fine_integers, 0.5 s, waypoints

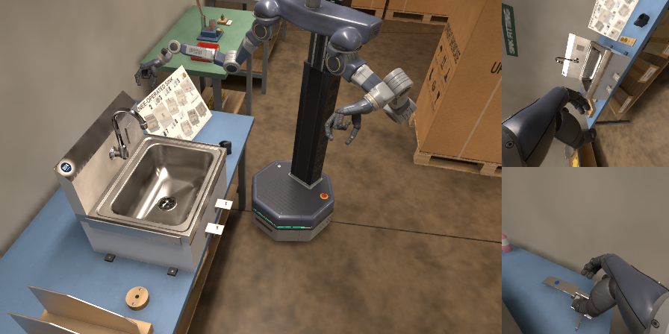R 512 -620 910, 50 27 -82, 65 -74 15, 50, tips 15 14 125, 24 79 126, 6 79 125, -10 40 67, -22 39 60. L 457 475 1173, 54 20 -82, -47 88 -10, 37, tips 15 -21 124, 24 -73 125, 6 -73 125, -10 -41 66, -22 -39 60. Base. Camera 1318 924 1927, -52 -51 -69, -71 70 2
51238,-61981,90966,-27254,-10940,-9098,5001,1473,1417,12450,2387,7908,12563,602,7928,12484,-1002,4015,6651,-2170,3936,5955,45732,47488,117332,-6565,24415,739,3729,1528,-2058,12399,2393,-7294,12517,634,-7281,12497,-1011,-4055,6628,-2161,-3877,5974,0,0,0

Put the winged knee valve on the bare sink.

50400,-67103,81151,-27252,-7911,-8789,5003,1482,1375,12457,2390,7952,12567,604,7854,12464,-1003,4019,6666,-2153,3936,5957,45729,47458,117335,-6566,24417,740,3722,1548,-2006,12411,2454,-7321,12512,631,-7287,12493,-1016,-4073,6605,-2135,-3873,5979,-1,-5,1
